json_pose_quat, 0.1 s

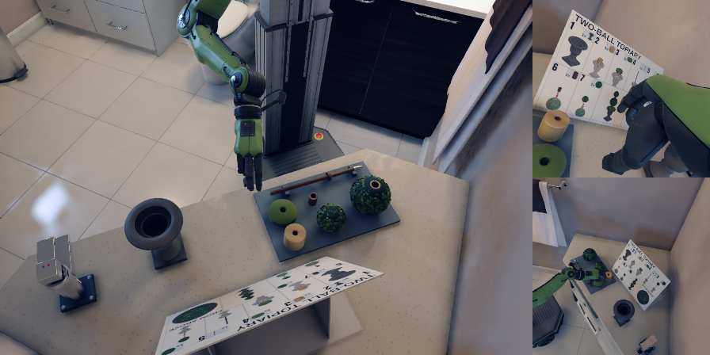R 504 -397 177, 36 -10 -93, 84 -40 37, 66, tips 15 7 124, 24 87 125, 6 88 125, -10 40 66. Base. Camera 976 -577 896, -52 23 -82, 39 92 1
{"arm": {"position": [0.504, -0.397, 0.177], "rotation": [0.143, 0.827, 0.529, 0.128], "gripper": 0.066, "thumb": [0.015, 0.007, 0.124], "index": [0.024, 0.087, 0.125], "middle": [0.006, 0.088, 0.125], "ring": [-0.010, 0.040, 0.066]}, "base": [0.000, 0.000, 0.000]}

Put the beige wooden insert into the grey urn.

{"arm": {"position": [0.556, -0.378, 0.152], "rotation": [0.106, 0.850, 0.508, 0.086], "ring": [-0.010, 0.040, 0.067]}}
